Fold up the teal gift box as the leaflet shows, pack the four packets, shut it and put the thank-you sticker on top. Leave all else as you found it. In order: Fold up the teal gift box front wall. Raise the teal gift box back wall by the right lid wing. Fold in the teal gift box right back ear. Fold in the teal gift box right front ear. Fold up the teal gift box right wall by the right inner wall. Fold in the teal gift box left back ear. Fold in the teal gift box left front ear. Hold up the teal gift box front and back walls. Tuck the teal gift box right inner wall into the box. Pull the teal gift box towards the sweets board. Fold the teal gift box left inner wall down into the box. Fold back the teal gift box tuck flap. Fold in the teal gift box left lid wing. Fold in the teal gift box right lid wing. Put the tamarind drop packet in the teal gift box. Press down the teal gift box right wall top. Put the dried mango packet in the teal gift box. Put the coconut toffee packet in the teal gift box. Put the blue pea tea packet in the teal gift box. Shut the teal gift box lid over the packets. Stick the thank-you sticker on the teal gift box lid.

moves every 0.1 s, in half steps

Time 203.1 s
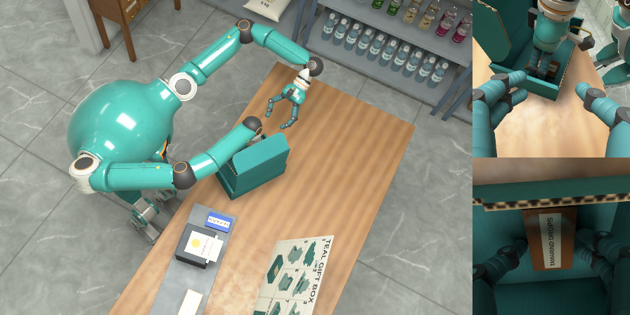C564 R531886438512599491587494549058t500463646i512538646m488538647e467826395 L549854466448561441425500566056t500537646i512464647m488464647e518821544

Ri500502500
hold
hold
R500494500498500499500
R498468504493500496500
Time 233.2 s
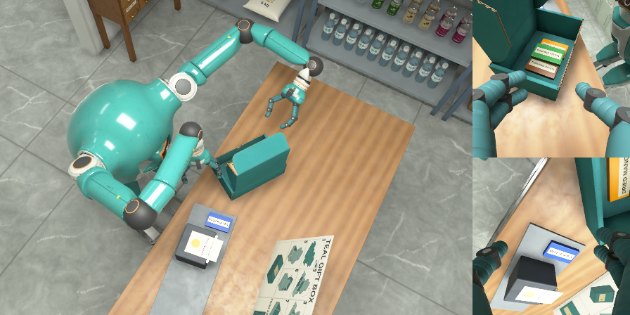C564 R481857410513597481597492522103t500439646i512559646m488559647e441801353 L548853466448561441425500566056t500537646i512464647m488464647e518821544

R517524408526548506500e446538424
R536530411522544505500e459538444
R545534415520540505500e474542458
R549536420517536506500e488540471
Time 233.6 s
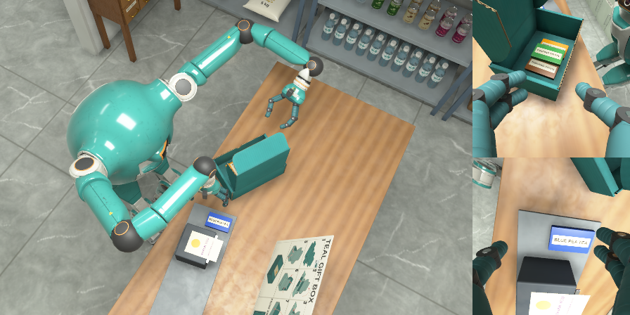C564 R488863390505600496599495488103t500439646i512559646m488559647e432810340 L548853466448561441425500566056t500537646i512464647m488464647e518822544

R551540420514534507500
R539530441509524504500
R519516471504512502500
hold
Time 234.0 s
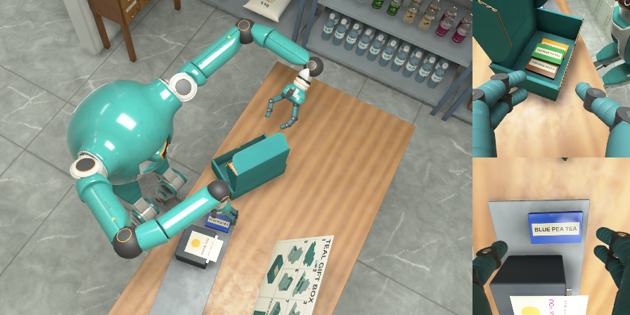C564 R496870378501600504595501470103t500439646i512559646m488559647e432817337 L549854466448561441425500566056t500537646i512464647m488464647e518821544

hold
hold
hold
R503522499
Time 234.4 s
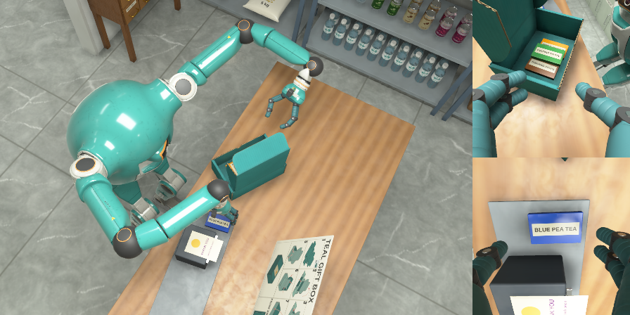C564 R496870378501600503595500470103t500439646i512559646m488559647e432816337 L549853466448561441425500566056t500537646i512464647m488464647e518821544

R505542498498502499500
R505548498
R506542496
R502536496499500502500
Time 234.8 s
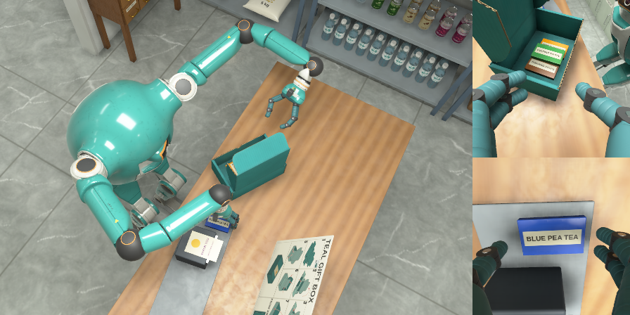C564 R497880377501600502595500469103t500439646i512559646m488559647e433821336 L549853466448561441425500566056t500537646i512464647m488464647e518821544

R501528498
R500526500
R498522499498500499500
R498512499
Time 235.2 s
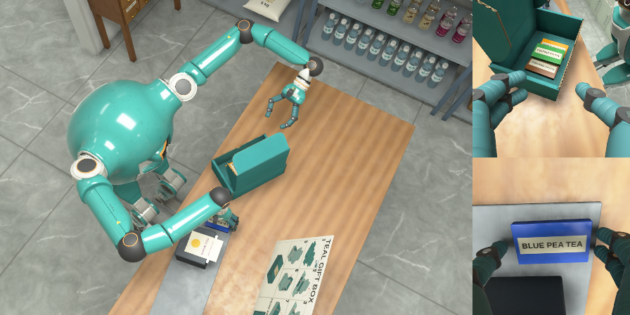C564 R497885377501600502595500469103t500439646i512559646m488559647e434824336 L549853466448561441425500566056t500537646i512464647m488464647e518821544

hold
hold
Rt500507500i500495500m500496500
hold
Rt500505500i500495500m500496500
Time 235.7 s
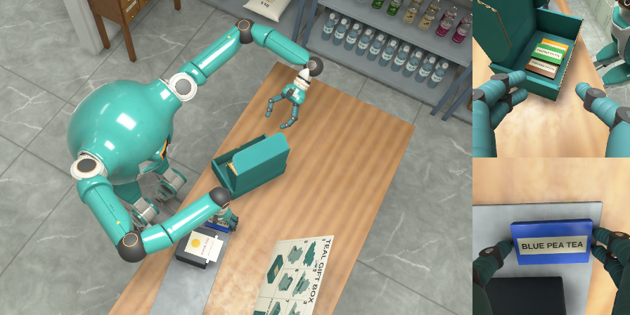C564 R497885377501600501595500469093t500445646i512555646m488556647e434824336 L549853466448561441425500566056t500537646i512464647m488464647e518821544

Ri500494500m500496500
Rm500496500
Rt500501500i500494500m500496500
Rt500503500i500499500m500495500
Rt500499500m500495500
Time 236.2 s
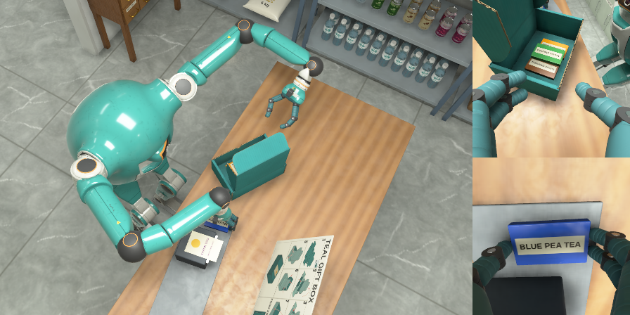C564 R497885377501600501595500469088t500446646i512551646m488551647e434824336 L549853466448561441425500566056t500537646i512464647m488464647e518821544

Rm500500499
Rt500504500i500496500m500499500
Rt500509500i500494500m500496500
Rt500511500i500492500m500493500
R500494500
R501484498t500510500i500490500m500491500e502482505
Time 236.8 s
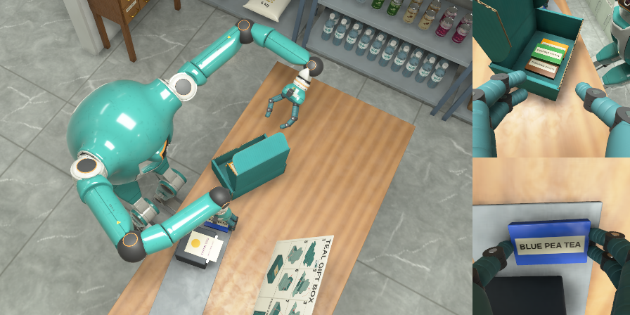C564 R497884377501600501595500469086t500447645i512550646m488550646e434824336 L549853466448561441425500566056t500537646i512464647m488464647e518821544

R501466498e499476506
R502448501
R500452500
hold
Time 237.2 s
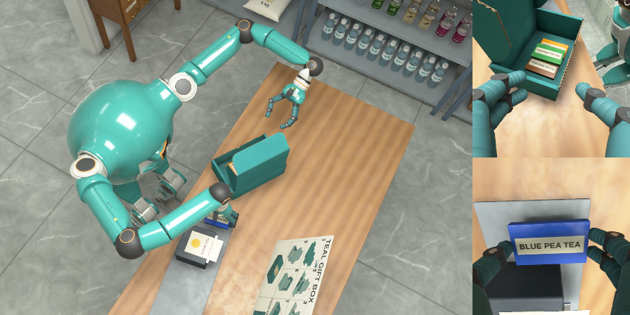C564 R497875377501600501595500469085t500447645i512549646m488549646e433819337 L548853466448561441425500566056t500537646i512464647m488464647e518821544

R500496500
hold
hold
R477486533
R455472567498496499500
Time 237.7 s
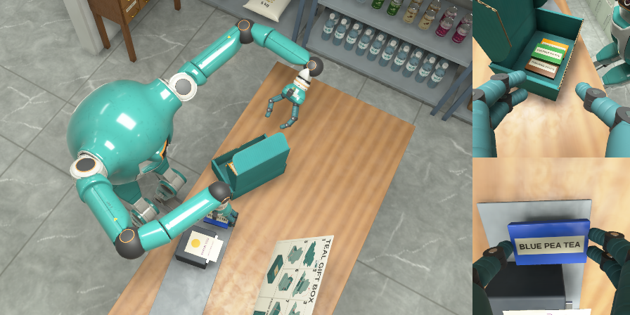C564 R496874379501600502595500469085t500447645i512549646m488549646e433818337 L549854466447561441425500566056t500537646i512464647m488464647e518821544

R446466580496492498500
R447466583495488497500e507462521
R452468583492484498500e514458530
R457468586492480498500e523460538
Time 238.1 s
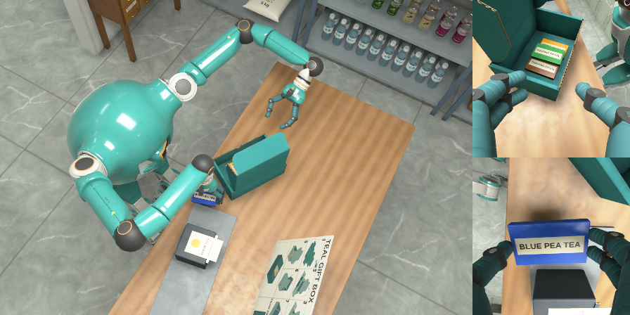C564 R484867397503600497597497478085t500447645i512549646m488549646e434810342 L548853466447561441425500566056t500537646i512464647m488464647e518821544

R469468589490474497500
R485468593487468496500
R511474593484462496500
R539480587481458497500
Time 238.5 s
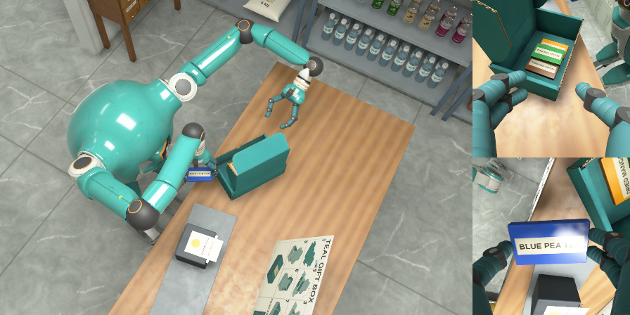C564 R480860417508599488600493502085t500447645i512549646m488549646e444802357 L548853466448561441425500566056t500537646i512464647m488464647e518822544

R565488571480460499500
R581494556482462500500e547494593
R590500543484466501500
R597502535485470499500
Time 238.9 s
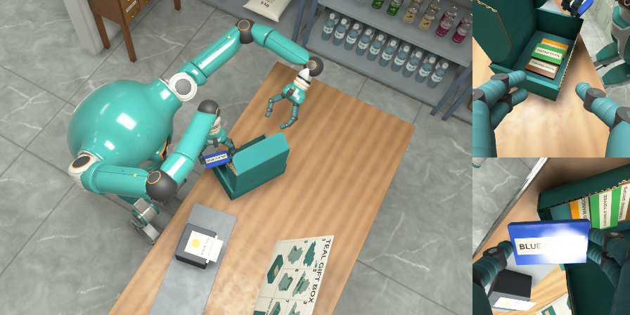C564 R497858431513597477595495531085t500447645i512549646m488549646e455801378 L548853466448561441425500566056t500537646i512464647m488464647e518821544

R598506527487474500500
R597510522488476501500
R583528513496480503500
R565546504505486507500
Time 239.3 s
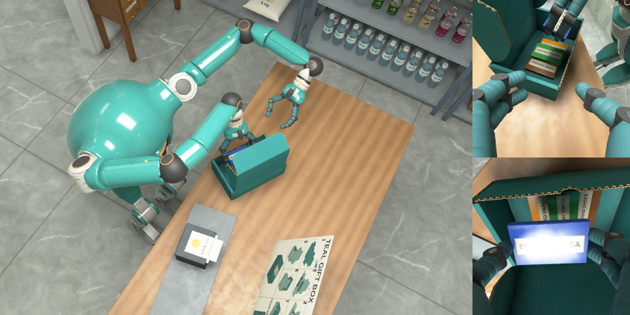C564 R516862436515595472588500548085t500447645i512549646m488549646e461808393 L549853466448561441425500566056t500537646i512464647m488464647e518821544

R539558493513492509500
R517560488518498509500
R506550487517500506500e507528472
R504538493513500504500
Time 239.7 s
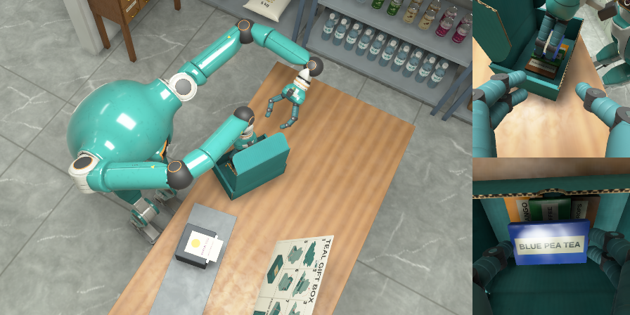C564 R522874434509598483586500550085t500447645i512549646m488549646e464817391 L549853466448561441425500566056t500537646i512464647m488464647e518821544

R503532495509500504500
R503528495507500504500
R502516496
hold
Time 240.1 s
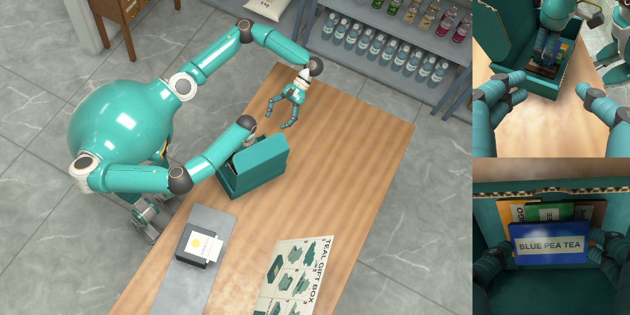C564 R523879434507599488586500551085t500447645i512549646m488549646e465821388 L549854466448561441425500566056t500537646i512464647m488464647e518821544

hold
Rt500508500i500494500m500494500
Rt500503500i500498500m500498500
Rt500499500i500501500m500501500
Rt500498500i500502500m500502500
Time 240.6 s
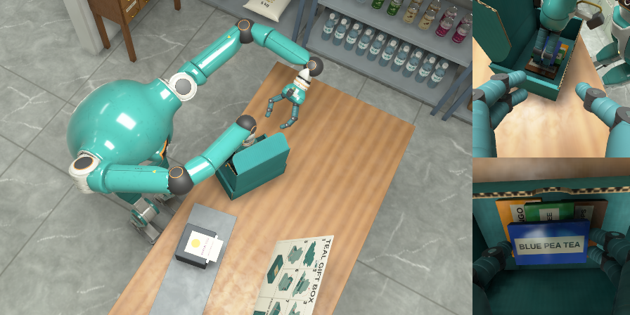C564 R522879434507599488586500550088t500445645i512550646m488550646e465821388 L549853466448561441425500566056t500537646i512464647m488464647e518821544

Rt500497500i500503500m500503500
Rt500496500i500504500m500504500
Rt500496500i500507500m500507500
Rt500498500m500505500
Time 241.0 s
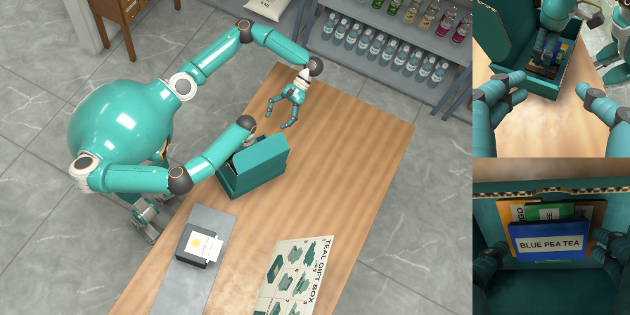C564 R522879434507599488586500550098t500441645i512556646m488556646e465821388 L549853466448561441425500566056t500537646i512464647m488464647e518821544

hold
Ri500501500
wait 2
R499494502498500499500
R496464507489500495500
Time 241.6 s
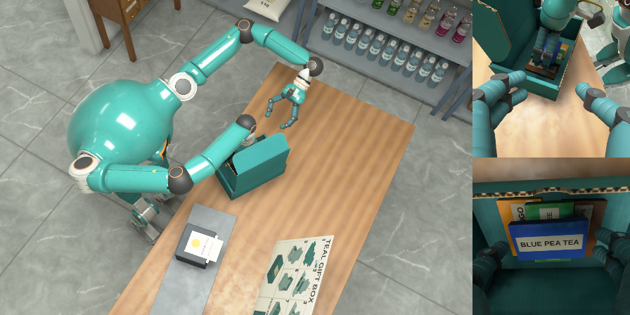C564 R522878434508599487586500550099t500441645i512557646m488557646e465820388 L549853466448561441425500566056t500537646i512464647m488464647e518821544

R494430513479500487500
R492414516474500485500
R487414518477502484500t500497500i500503500m500504500
R460430522500516478500t500489500i500512500m500512500e474440489
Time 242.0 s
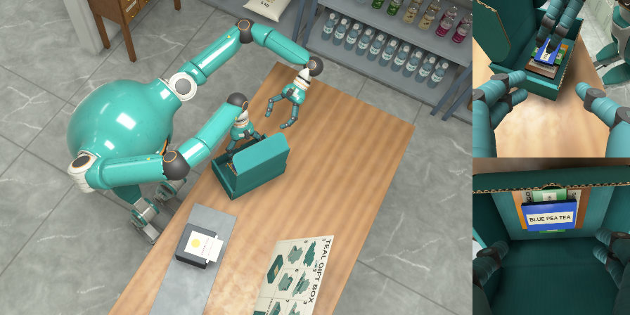C564 R519860438519594472587497549103t500439645i512559646m488559646e462809396 L549853466447561441425500566056t500537646i512464647m488464647e518821544

R428446522525528472500t500488501i500516500m500516500e463442435
R413448508535530475500
R410446493535526479500
R418446472530522484500t500496499
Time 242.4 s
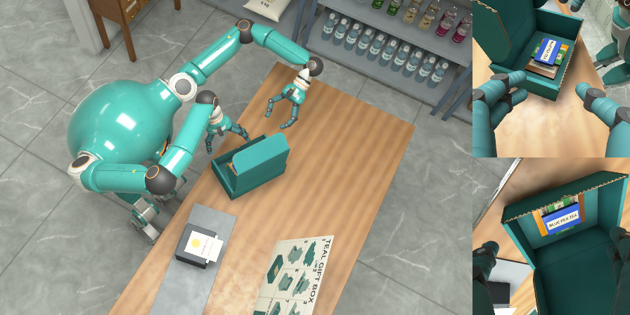C564 R501848438532594489592471526126t500428646i512574646m488574646e453798379 L548853466448561441425500566056t500537646i512464647m488464647e518821544

R426448452526518488500t500496499
R437454435520516492500
R445460419516514495500t500499500e427494405 L502494496
R454472410518514496500e421508402 L507458481502502496500
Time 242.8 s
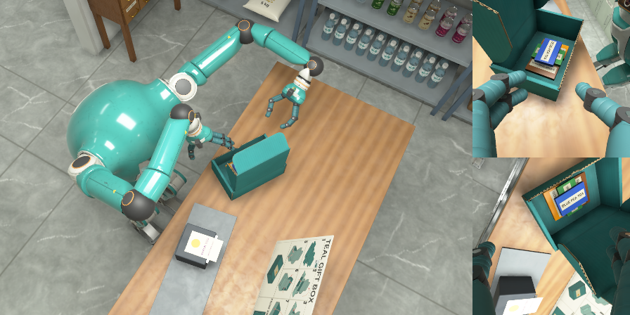C564 R488838424538592500592462511126t500425645i512574646m488574646e440795358 L549852465448561441425500566056t500537646i512464647m488464647e518821544

R461486404523516494500e413528396 L513420464501504494500
R470510404532522489500e404550392 L513406451501506494500
R480534411545528487500e393572393 L508408444501506494500
R491554437552532486500 L503412436501506494500
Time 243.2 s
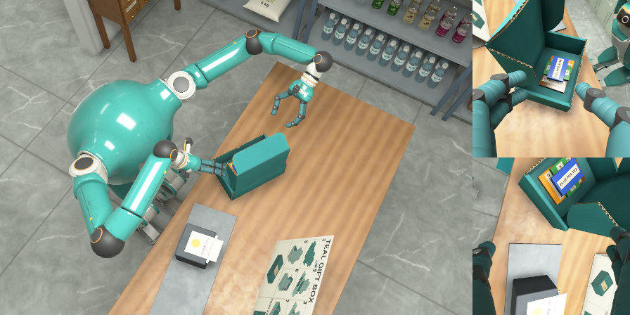C564 R483840406546588514589455488126t500425645i512574646m488574646e419805335 L551834456448564443428503569056t500537646i512464647m488464647e527824533

R496568464558532487500 L498416432502506492500
R502574487561532490500 L493424425501508489500
R506574501563530491500 L488434416502510487500
R507576513565528495500 L482448406501514485500
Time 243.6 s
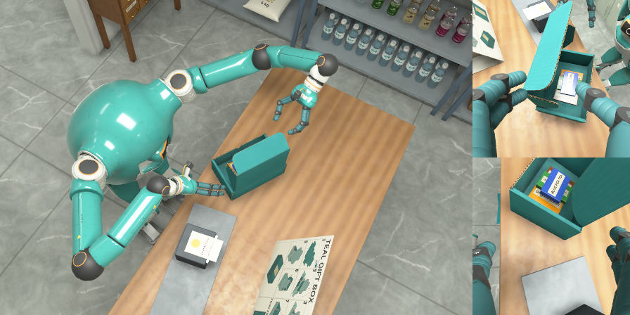C564 R485857402560569541576467444126t500425645i512574646m488574646e403824323 L550816437450570448434508574056t500537646i512464647m488464647e535820512

R507576521567524496500 L479466400503518481500e505460397
R508576529566522497500 L473492397505522476500
R507572530564520498500 L472510403505526473500
R504546520540512500500 L483514440502518483500
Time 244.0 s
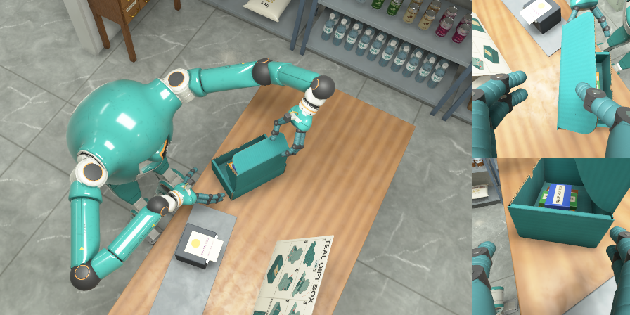C564 R486873408568545558565499424126t500425645i512574646m488574646e395846320 L545815416455580459450515585056t500537646i512464647m488464647e535813490

L494504481
hold
R502500501500500500500
hold
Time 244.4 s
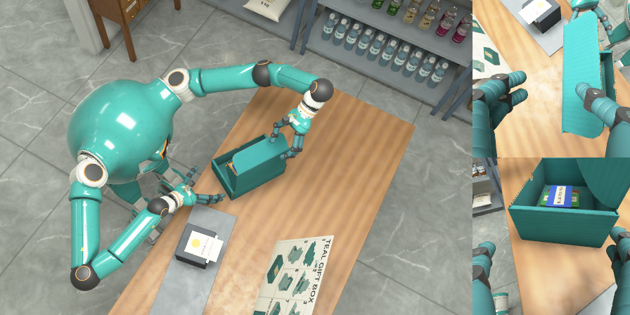C564 R487873408568544559565500424126t500425645i512574646m488574646e395850320 L545815416455580459450516585056t500537646i512464647m488464647e535813488

hold
hold
R499500502t500496498i500505498m500505498
Rt500487492i500514493m500514493
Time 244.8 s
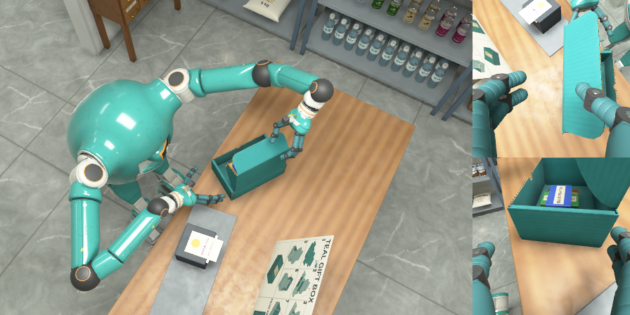C564 R486873408568544558565500424126t500423644i512577645m488577645e395850320 L545815416455580459450516585056t500537646i512464647m488464647e535813488

Rt500478485i500522487m500523487
Rt500478483i500523485m500523485
Ri500516488m500515488
hold
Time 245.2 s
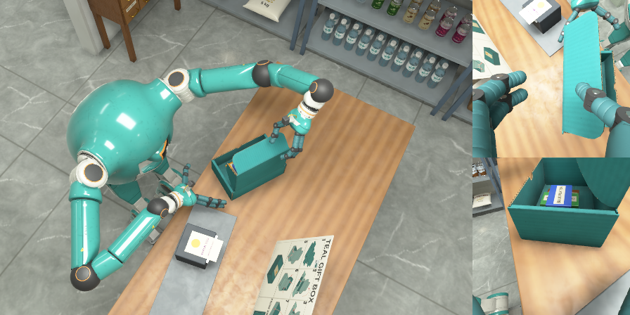C564 R486873408568544558565500424126t500399627i512601630m488600631e395850320 L545815416455580459450516585056t500537646i512464647m488464647e535813488

hold
hold
R524520510500512500500 L493514492
R550536521500526500500e568584521 L489530486
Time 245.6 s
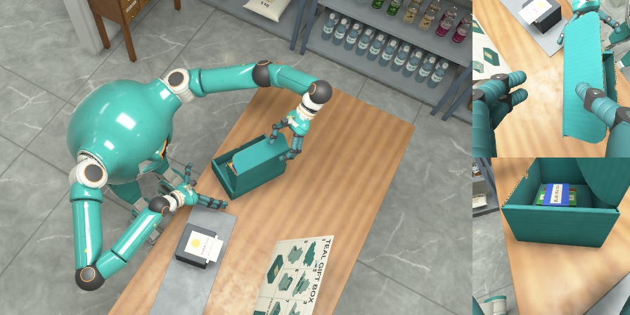C564 R490877409571544554561500420126t500398626i512603628m488600630e397853320 L543817415456580459450516585056t500537646i512464647m488464647e535814488

R559536530501526498500 L495536488
R554530531501520498500 L498530495
R545522527501512498500 L498516499
R535514520t500504504i500495504m500495503
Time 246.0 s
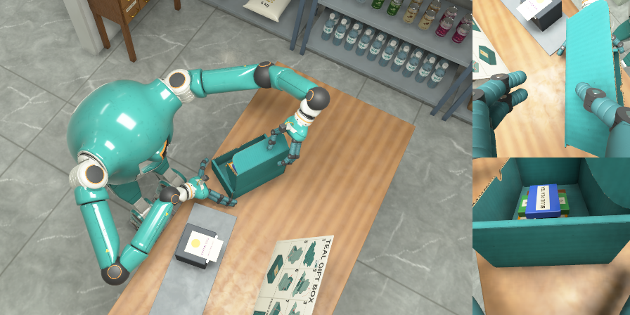C564 R500882415577543546551500414126t500398626i512603628m488600630e412870328 L543822414455580459450516585056t500537646i512464647m488464647e536817490

R517506511t500512510i500486508m500487508
Rt500512510i500487508m500487508
R498498499t500512509i500489507m500490507
R496498498t500506505
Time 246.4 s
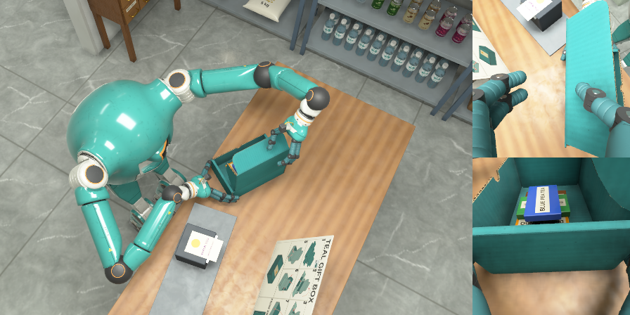C564 R502883416578543546550500414126t500410636i512590636m488587638e414872329 L543822414455580459450516585056t500537646i512464647m488464647e536817490

R496498498t500502501i500498501m500499500
R496498498t500506503i500494502m500496501
R496498498t500512505i500491504m500492503
R495498497t500513506i500490505m500490504
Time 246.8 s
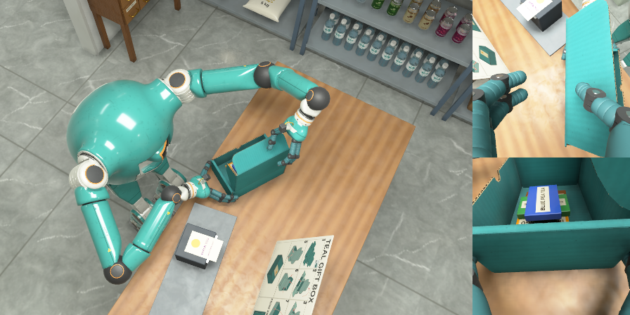C564 R501883416578543546550500414126t500413638i512587637m488585639e414871329 L543822414455580459450516585056t500537646i512464647m488464647e536817490

R495496497m500490505
hold
R498498499
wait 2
R498498499 L485514526504500502500
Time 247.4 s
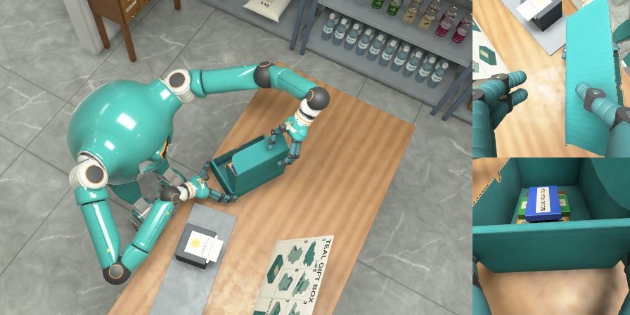C564 R501882415578543546550500414126t500414638i512587638m488585639e413871328 L543822414455580459450516585056t500537646i512464647m488464647e536817490

L468526551509500504500e503510560
L464532563513500506500
L466534559514500507500
Rt500510505m500489505 L466540559515500510500
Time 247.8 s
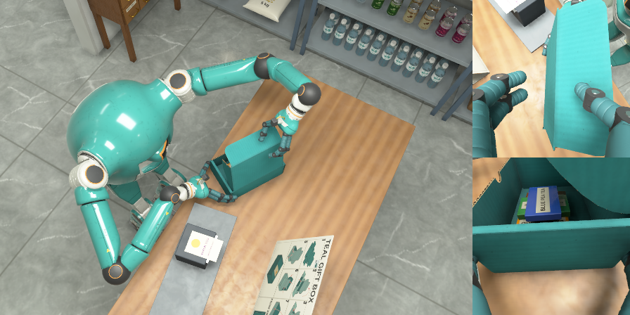C564 R500882415578543546550500414126t500414638i512586638m488585640e413871328 L536829425452581466450507586055t500536646i512464647m488464647e536820503

L469546558515500510500
R500500500 L471550553516500508500t500502500
L476552544513502506500t500501500i500501500
L481554533506502505500t500501500
